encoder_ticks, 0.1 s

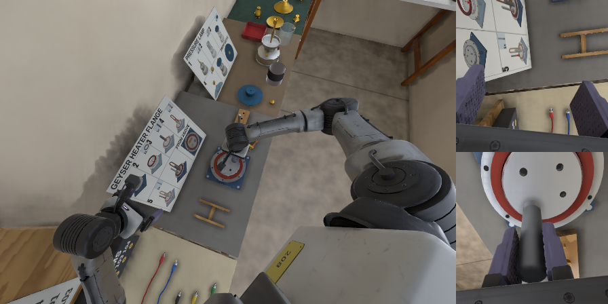R joints 29 50 -63 114 48 -82 125, 373 -250 962, 0 0 -100, 93 38 0, 24. L joints 21 21 -27 129 47 -107 151, 407 104 1144, 17 -41 -90, -98 -16 -11, 94. Torso joints 561. Base. Head -44 69. Camera 200 -39 1684, 26 -25 -93, -70 -71 0
2377,2622,1328,3341,2592,1110,3466,24,2286,2285,1742,3512,2581,827,3764,94,561,0,0,2048,1542,2829

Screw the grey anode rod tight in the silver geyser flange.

2371,2620,1332,3344,2588,1106,3488,39,2285,2285,1742,3513,2581,827,3764,94,561,0,0,2048,1542,2829
